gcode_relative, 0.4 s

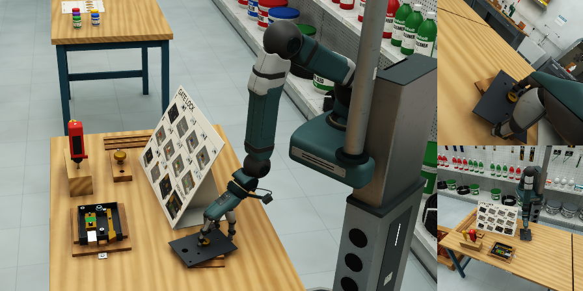R 159 461 28, -4 14 -99, 34 93 11, 54, tips 15 2 124, 15 96 126, 6 45 63. Base. Camera -753 1470 1080, 59 -65 -48, -73 -69 3

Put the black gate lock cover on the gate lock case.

G91 G1 X-9.1 Y3.9 Z0.2 A6.3 B14.9 C-14.2 S38.5
